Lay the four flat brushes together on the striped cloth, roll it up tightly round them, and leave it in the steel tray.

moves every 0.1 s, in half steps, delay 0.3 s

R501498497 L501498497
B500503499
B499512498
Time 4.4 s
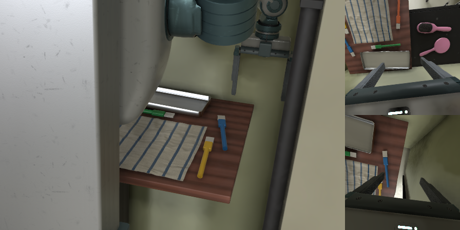C526 R566631553500600500598500480128e504506543 L459607603500600500402500520128e379542572

B498524495
B497537492
B496547490
B496556489
B496561488
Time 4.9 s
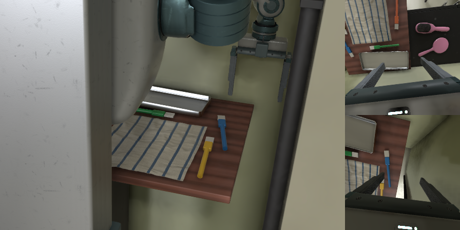C526 R560631553499600500598501478128e496506543 L454607604499600500402499522128e373542575

B496565486
B495566486
R501500497 B495566486
B495562487
B496557488
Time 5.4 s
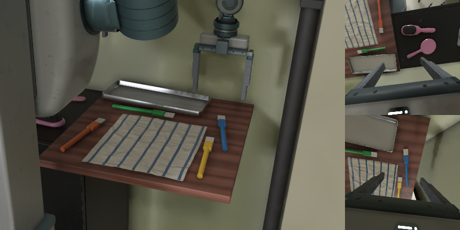C526 R532631553500600500597500474128e469506546 L428607609500600500403500526128e347542583

B497549490
B497539492
B498527494
B499515497
hold
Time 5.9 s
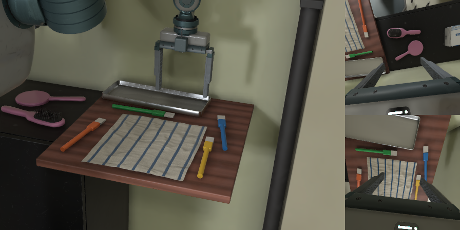C526 R508630554500600500595499470128e446506550 L407607614500600500405501530128e326542592

hold
hold
hold
hold
hold
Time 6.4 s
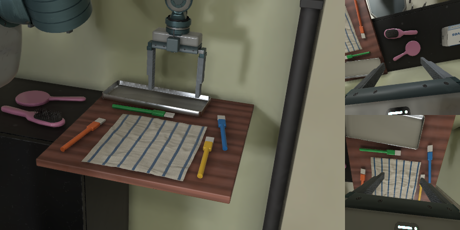C526 R506631554500600500595500469128e443506550 L405607615500600500405500531128e323542593

hold
hold
hold
R523506496503496501460 L525508486499484498460
R548516496506492499460 L551522476497466499460
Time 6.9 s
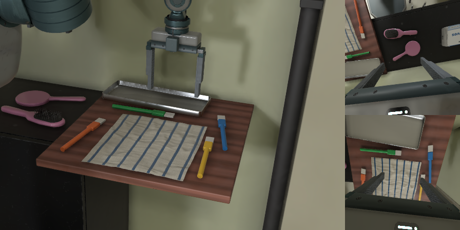C526 R505630554500600500595500470128e442506550 L404607615500600500405500530128e322542593

R584530495511484499460 L589540462495442498460
R613540494512478498460e626528506 L619554450494426497460
R639548494515474498460 L639562442493414495460
R647554494517474498482e637570504 L646566438493406495472
R640564493519474497500e612606509 L646568438493404495500
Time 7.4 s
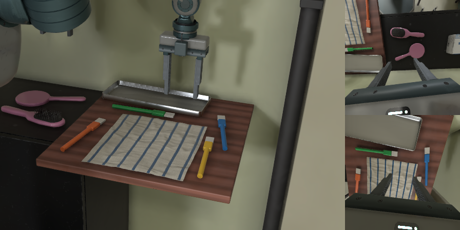C526 R516634554500600504597501476048e454508551 L415612610501600497400501505050e332545594

R621576492516474496500e586632512 L645568436492402493500
R584582495511480496500e552634512 L643568437492402493500
R546580497e530612509 L644568439492402493500
R515558498e510574506 L646568438492402493500
Re504536503 L646568438492406493500
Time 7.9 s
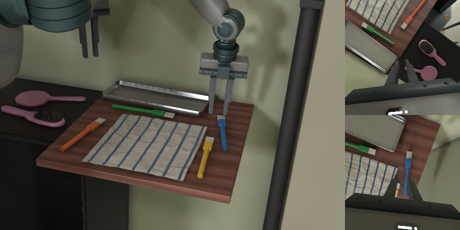C526 R542648553500599514600501494030e477526552 L445626599507600495418503443022e355555591

L643570437494416494500
R497500499 L636572441494434494500
L606578453497456495500
L569580469
L533558486
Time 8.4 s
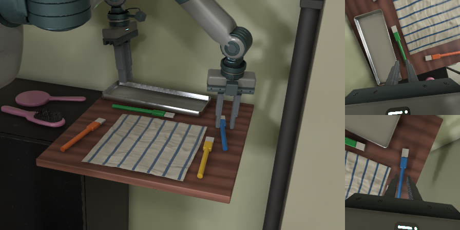C526 R544655553500599515600501496030e479535553 L474640586513599495465500406022e381566582

L511532496
L502510499
hold
hold
hold
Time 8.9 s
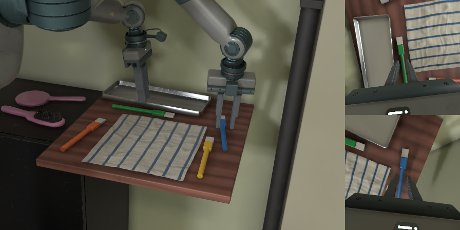C526 R544655553500599515600500496030e479535553 L483651583515599496475500403022e389572575

hold
hold
R494496497 L495494498
R494494497 L494494497
hold
hold
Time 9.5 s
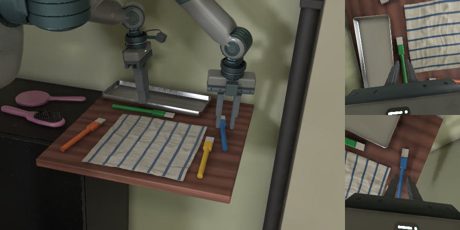C526 R544656553500599515600501496030e479535553 L484651583515599496475500403022e389572575

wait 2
R497498499 L497500499
R498500501 L496504500
R499502503502500499500 L494508501
R499504503 L495510503
R499502503 L493512504501498502500
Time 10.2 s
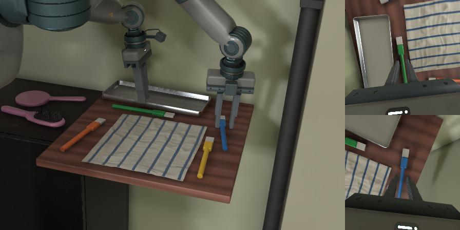C526 R544655553500599516600501496030e478535553 L483651583515599496475500403022e389572575

R499502503 L495512503
R499502503 L496512500
R498504501 L496514500
R497504499499500498500 L496514497
L496514497
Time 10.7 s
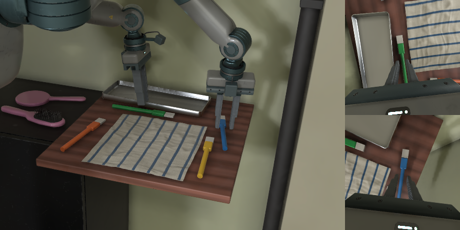C526 R544656554500599516600500496030e479535553 L483654583514599496476500403022e389574575

R497502499 L496514497
R499504498 L497514499
R499510498e496522502 L497514499
R499512498e495530503 L497512499
R498514496e495534503 L497512499
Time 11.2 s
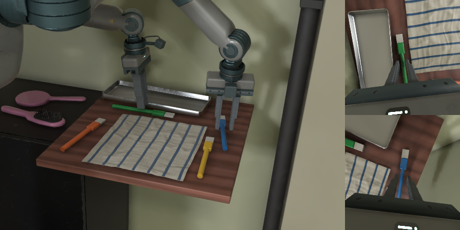C526 R544657554501599516600500496030e478536553 L482657583514599496476500403022e389575574

R497512499e493536504 L497512499
R497512499e496530502 L496512497
R497514499e496526500 L498512496
R497512499 L496512497
R497512499 L497512499
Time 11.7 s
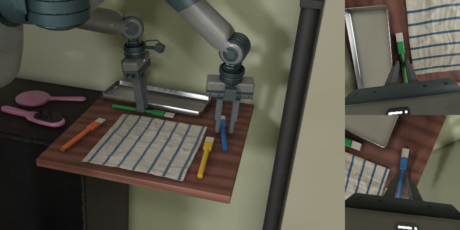C526 R544660554501599516600500496030e477542554 L482660584514599496476500403022e390577573

R497498499 L497496499
hold
hold
hold
hold
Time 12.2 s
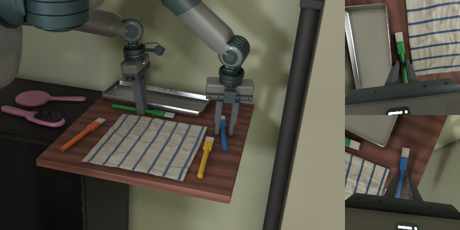C526 R544661554501599516600500496030e477543554 L482661583514599496476500403022e390578573

hold
R497496499502500499480 L496496497501500497488
L497496499
L497496499
R497492499 L497492499500500500500
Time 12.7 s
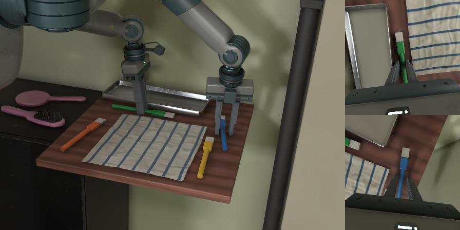C526 R544661554501599516600500496015e477543554 L482661583515599496476500403020e390578573

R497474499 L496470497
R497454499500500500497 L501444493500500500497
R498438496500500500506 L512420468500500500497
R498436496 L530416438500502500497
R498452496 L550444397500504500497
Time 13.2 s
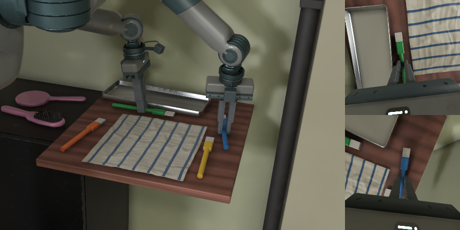C526 R544659554501599516600500496013e476541554 L482658583515599497476500403013e389576574

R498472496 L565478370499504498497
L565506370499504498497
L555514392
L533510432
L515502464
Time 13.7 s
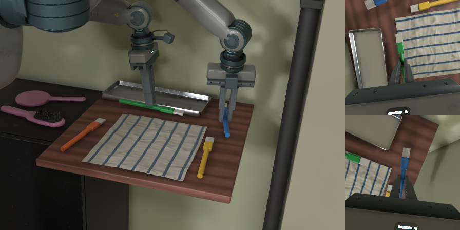C526 R544650554501599516600500496013e474535554 L492649565515599496474500404010e397572570

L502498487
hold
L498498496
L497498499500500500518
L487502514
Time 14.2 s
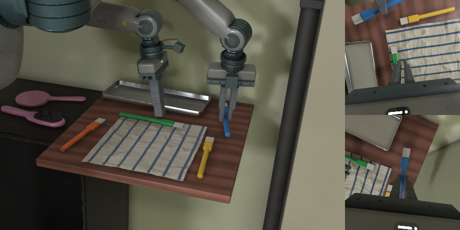C526 R544650554501599516600500496013e474535554 L496650557516599496473500404010e402573566

L473508533500502500500
L460522552
L455536559500504500500
L464548547
L477552529
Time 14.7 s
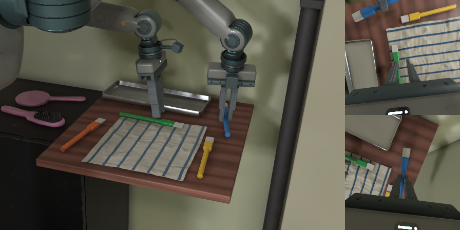C526 R544650554501599516600500496013e474535554 L494651561516599496473500404028e399573568

L490540510
L496522502
hold
hold
hold
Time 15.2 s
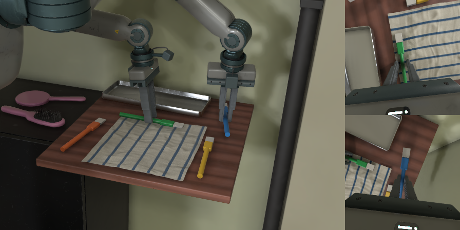C526 R544650554501599516600500496013e474535554 L490660567515599495471500404028e395578569

L496498497500500500482
hold
hold
hold
hold
L497498499500500500497
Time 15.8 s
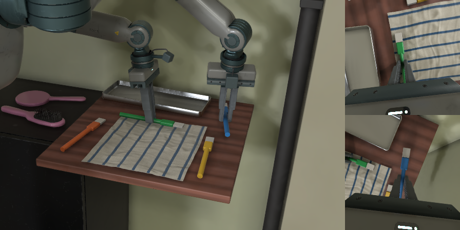C526 R544650554501599516600500496013e474535554 L490661567515599495471500404013e395578569

L497490499500500500506
L499474498
L505460488500498500500
L520458466
L533466448
L538480440500498500500
L533492448
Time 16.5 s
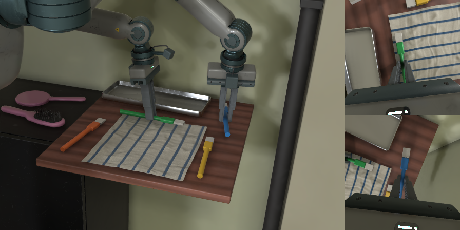C526 R544650554501599516600500496013e474535554 L491656565515599495472500404013e396576570

L520496466
L508498482
hold
hold
hold
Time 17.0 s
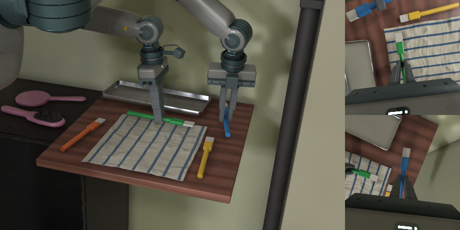C526 R544650554501599516600500496013e474535554 L497654557515599496473500404013e402575565

L497508499502498499500
L497518499
L497526499
L497526499
L497524499
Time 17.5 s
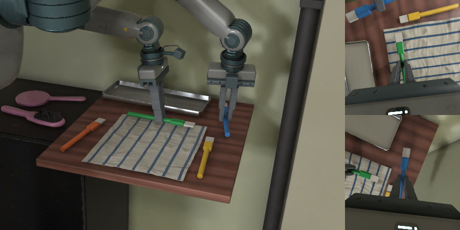C526 R544650554501599516600500496013e474535554 L497655556515599496474500404013e402575565

L496518497
L496512497
L496504497500500500510
L497500499500500500504
hold
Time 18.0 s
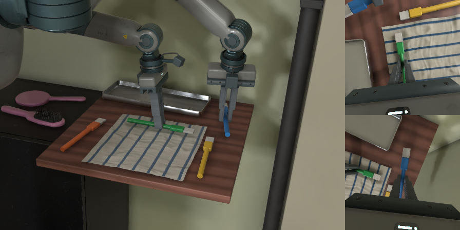C526 R544650554501599516600500496013e474535554 L497660556515599496474500403013e403578563

hold
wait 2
L497494499
L497486499
L497474499
L496460497
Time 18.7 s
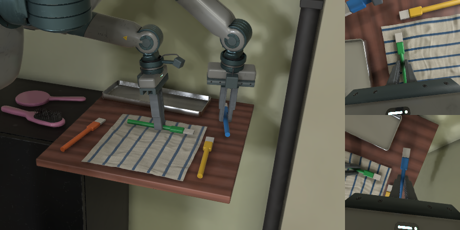C526 R544650554501599516600500496013e474535554 L497661557515599496474500403017e403578563

L496448497
L489438497
R495496498500496500500 L478432494500498500500
R473496497500480500500 L448442485500480500500
R449496494500460500500 L420456475500458500500
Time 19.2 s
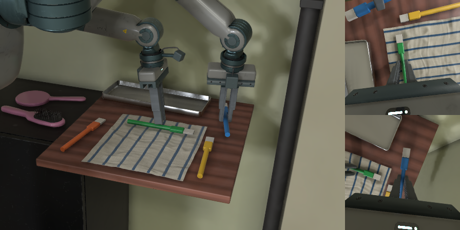C526 R544650554501599516600500496013e474535554 L497653556515599496474500403017e402574566

R420496492500438500500 L397476470500436500500
R405496489500426500500 L396486468500424500500
R423498490500442500500e468484504 L421494477498440501500
R455498493500464500500e496468497 L456498486498464501500
Re525456491 L483500494498484501513
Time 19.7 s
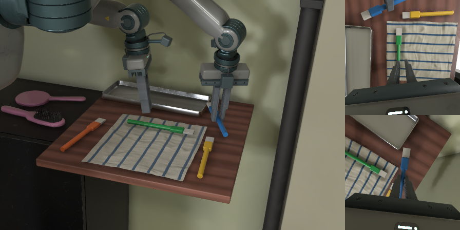C526 R534650553497599516597500524013e468534555 L482645553516599501502501400017e390572575

R473498497500478500500e512462493 L475500488499478503500
R442498493500454500500e481478499 L446498482500452500500e470524507
R407498489500428500500e447490507 L415496474500428500500
R387496489500414500500e425500509 L395494471500414500500
R381496488498408501500e428492506 L390494470500408500500
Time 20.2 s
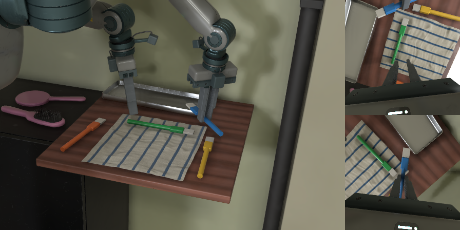C526 R527651552493599515589500546013e468527555 L475645550515599504526500403030e385574577

R386498488498408501500e424488503 L393496468500406500500
R392498486498416501500e425492500 L396506468500408500500
R401498486500430500500e426488498 L398518467500414500500e453550498
R422498491500452500500e448486497 L413542475501434502500e462532501
R451498495500472500500 L442564482501460502500e472524499
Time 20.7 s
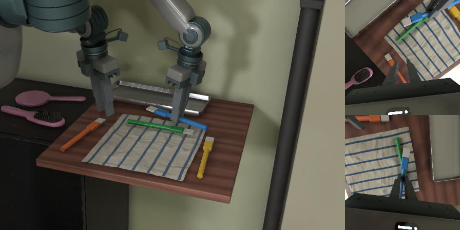C526 R504650550487599507547500588013e452525556 L454645544511599512577500436030e375582579

L469562490
L488544495
hold
hold
hold
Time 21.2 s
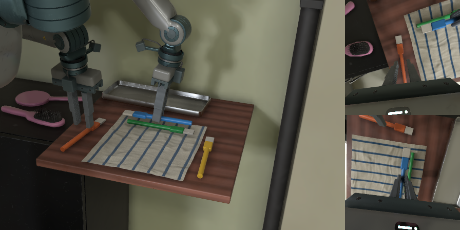C526 R495650549485599504527500596013e445523555 L443655541506599515592500461030e369588578

hold
R498516496
R501534497
R500550496
R501550497 L499500498
